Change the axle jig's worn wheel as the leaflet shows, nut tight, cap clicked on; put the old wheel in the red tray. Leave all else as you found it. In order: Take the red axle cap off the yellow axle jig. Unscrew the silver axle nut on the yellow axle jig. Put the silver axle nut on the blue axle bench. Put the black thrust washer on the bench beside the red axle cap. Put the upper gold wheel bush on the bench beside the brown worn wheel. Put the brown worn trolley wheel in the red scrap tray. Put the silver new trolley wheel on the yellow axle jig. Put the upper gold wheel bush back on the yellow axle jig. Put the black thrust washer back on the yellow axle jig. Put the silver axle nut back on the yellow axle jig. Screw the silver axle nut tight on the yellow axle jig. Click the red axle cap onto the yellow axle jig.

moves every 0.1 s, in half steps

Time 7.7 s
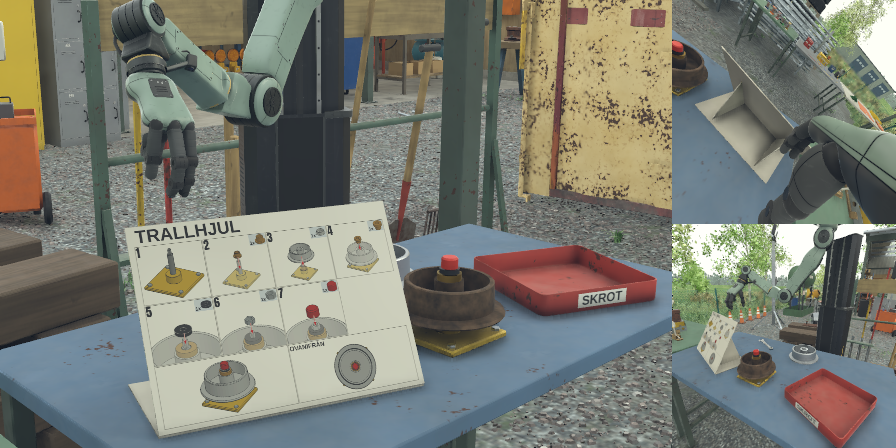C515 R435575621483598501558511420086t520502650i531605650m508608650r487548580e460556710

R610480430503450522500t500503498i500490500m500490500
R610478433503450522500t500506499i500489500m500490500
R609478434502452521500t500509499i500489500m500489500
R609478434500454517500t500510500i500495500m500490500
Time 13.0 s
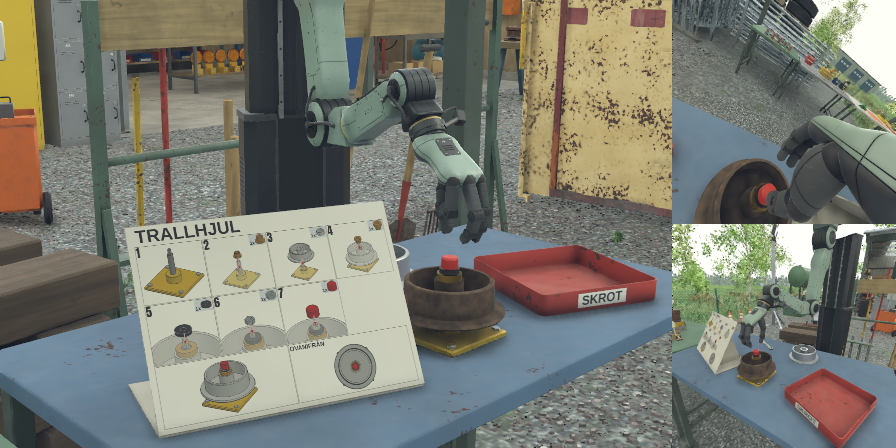C515 R554604643500600500548500412048t520523648i531589650m508590649r487548580e499572741

R483548510
R491542506
R496526502
hold
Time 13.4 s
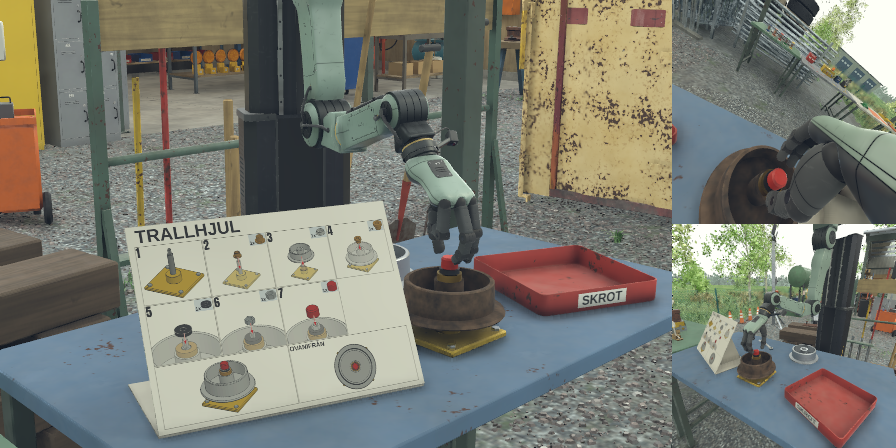C515 R551612644501600500548500413048t520523648i531589650m508590649r487548580e497572745

hold
hold
R499508502t500502500i500498500m500499500
R499516502t500505500i500495500m500496500
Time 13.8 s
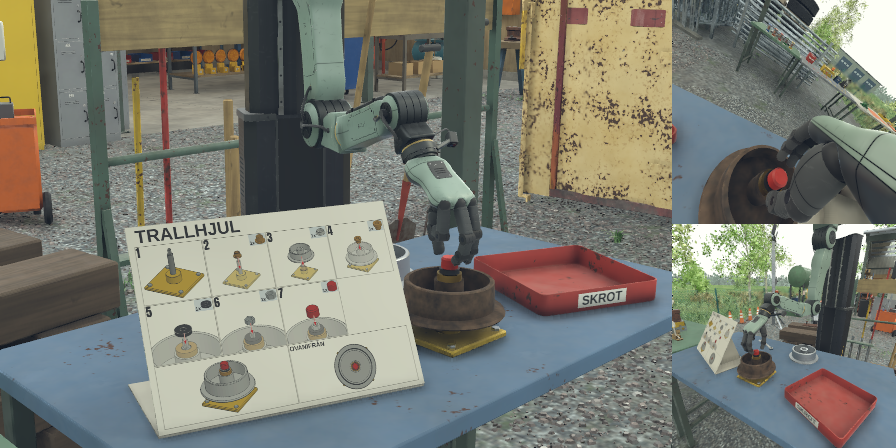C515 R551613644500600500548500412047t520523648i531589650m508590649r487548580e496572745

R500512500
Rt500504500i500495500m500496500
Rt499503500i500495500m500496500
Rt499503500i500495500m500496500
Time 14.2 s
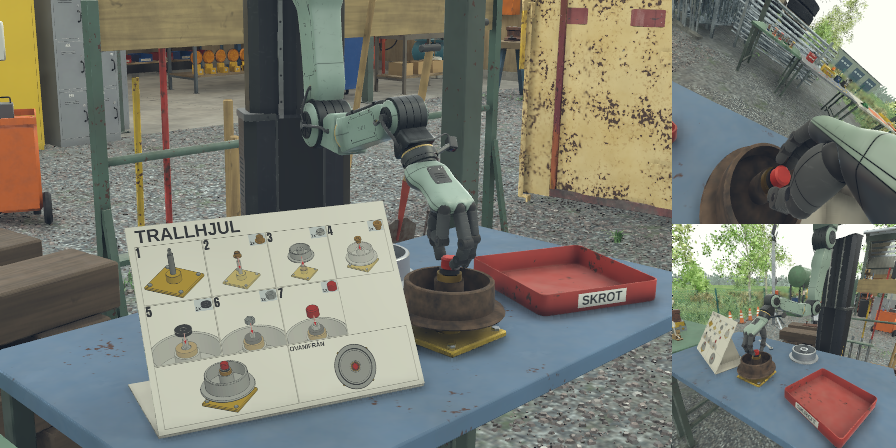C515 R551615644500600500548500412036t520528648i531582650m508585649r487548580e496572746

Rt500503500i500495500m500496500
Rt500504500i500495500m500496500
Ri500495500m500496500
Rt500504500i500500499m500496500
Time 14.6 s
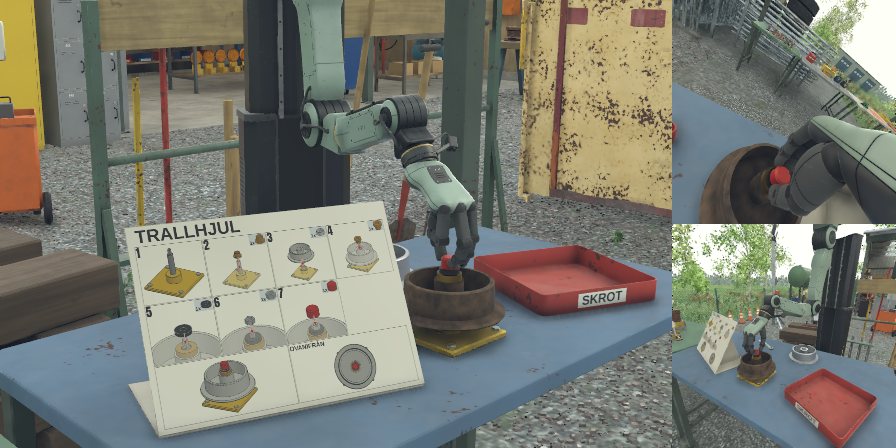C515 R551615644501600500548500412027t519532649i531577650m508580650r487548580e496572745

Rt500504500i500501499m500499500
Rt500504500i500501500m500501500
Rt500499500m500499500
Rt501513496i499493498m500492497r500500498
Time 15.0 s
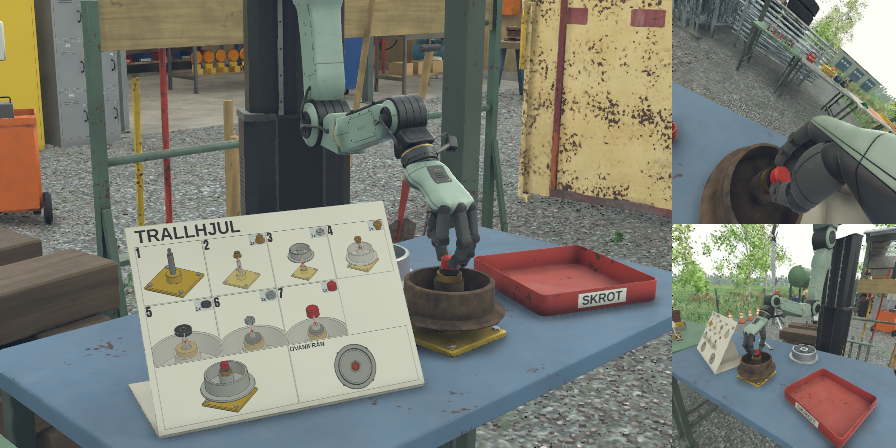C515 R551615644501600500548500412025t520535649i531579650m508580650r487548580e496572746

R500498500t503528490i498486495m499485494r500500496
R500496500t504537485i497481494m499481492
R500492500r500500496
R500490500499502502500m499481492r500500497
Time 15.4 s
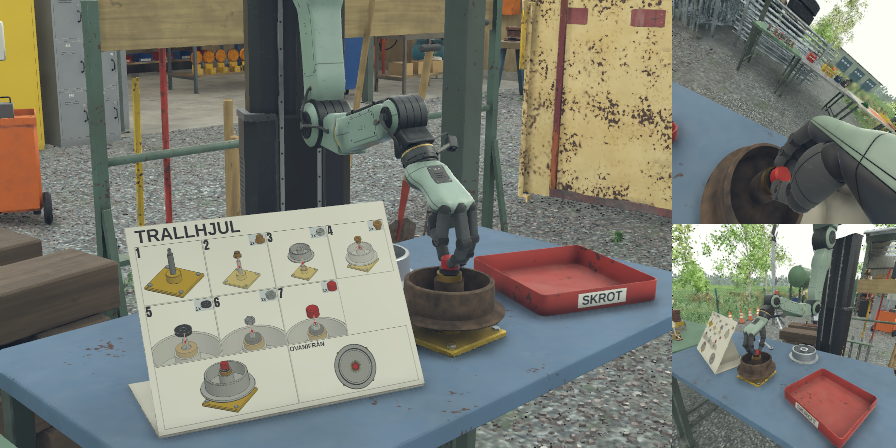C515 R551614645500600500548500413020t519538648i530576650m508578649r487548575e496572746

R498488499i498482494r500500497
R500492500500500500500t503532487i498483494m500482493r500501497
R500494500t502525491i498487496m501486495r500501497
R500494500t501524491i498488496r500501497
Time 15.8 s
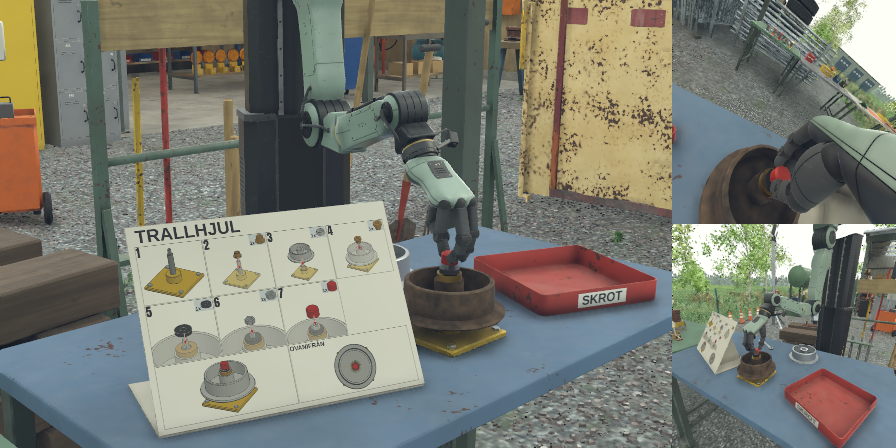C515 R551612644500600499548500412020t520538648i531576650m508578650r487549571e497572745

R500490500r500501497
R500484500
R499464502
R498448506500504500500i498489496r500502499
